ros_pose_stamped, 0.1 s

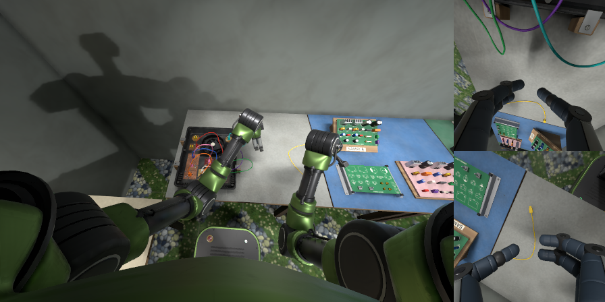R 443 -375 190, 2 -20 -98, -55 82 -18, 26, tips 0 -23 130, 12 22 131, -12 19 130. L 560 -128 130, -12 -32 -94, 99 5 -14, 28, tips 0 21 146, 12 -16 146, -12 -31 146. Base. Camera 102 3 802, 52 3 -85, 6 -100 0
right_pose: {position: {x: 0.4426, y: -0.3754, z: 0.1903}, orientation: {x: 0.287, y: -0.952, z: 0.101, w: 0.018}}
right_gripper: {position: 0.0263}
right_thumb: {thumb_x: 0.0000, thumb_y: -0.0227, thumb_z: 0.1295}
right_index: {index_x: 0.0115, index_y: 0.0223, index_z: 0.1306}
right_middle: {middle_x: -0.0115, middle_y: 0.0190, middle_z: 0.1302}
left_pose: {position: {x: 0.5600, y: -0.1284, z: 0.1298}, orientation: {x: 0.670, y: 0.722, z: -0.161, w: 0.066}}
left_gripper: {position: 0.0277}
left_thumb: {thumb_x: 0.0000, thumb_y: 0.0210, thumb_z: 0.1457}
left_index: {index_x: 0.0115, index_y: -0.0165, index_z: 0.1465}
left_middle: {middle_x: -0.0115, middle_y: -0.0310, middle_z: 0.1465}
base: {forward: 0.0000, left: 0.0000, turn_left: 0.000}

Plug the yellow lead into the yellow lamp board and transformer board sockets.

right_pose: {position: {x: 0.4205, y: -0.4104, z: 0.1171}, orientation: {x: 0.326, y: -0.945, z: 0.023, w: 0.005}}
right_gripper: {position: 0.0230}
right_thumb: {thumb_x: 0.0000, thumb_y: -0.0207, thumb_z: 0.1285}
right_index: {index_x: 0.0115, index_y: 0.0203, index_z: 0.1296}
right_middle: {middle_x: -0.0115, middle_y: 0.0180, middle_z: 0.1302}
left_pose: {position: {x: 0.5601, y: -0.1285, z: 0.1297}, orientation: {x: 0.670, y: 0.722, z: -0.161, w: 0.066}}
left_gripper: {position: 0.0282}
left_index: {index_x: 0.0115, index_y: -0.0164, index_z: 0.1465}
left_middle: {middle_x: -0.0115, middle_y: -0.0311, middle_z: 0.1464}
base: {forward: 0.0000, left: 0.0001, turn_left: 0.000}
